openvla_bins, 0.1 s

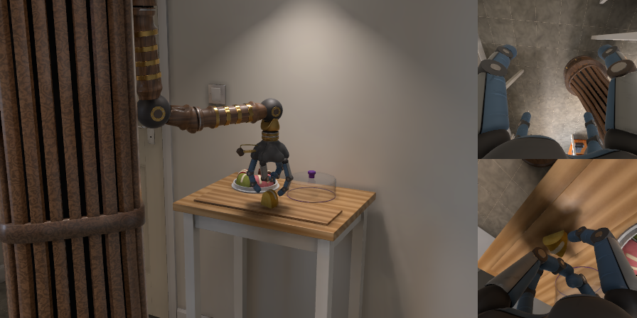R 108 107 2004, 0 97 24, 46 -21 86, 0, tips 0 27 140, 42 0 179, 0 35 126, -42 0 179. L -674 -131 2139, 0 97 25, 94 -9 34, 195, tips 0 110 179, 110 0 179, 0 -110 179, -110 0 179. Camera 670, 0 -97 -25

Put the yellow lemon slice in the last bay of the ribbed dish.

128 132 128 128 128 128 0 128 128 127 128 128 128 128 128 128 128 128 128 128 128 128 128 128 128 255 128 128 128 128 128 128 128 128 128 128 128 128
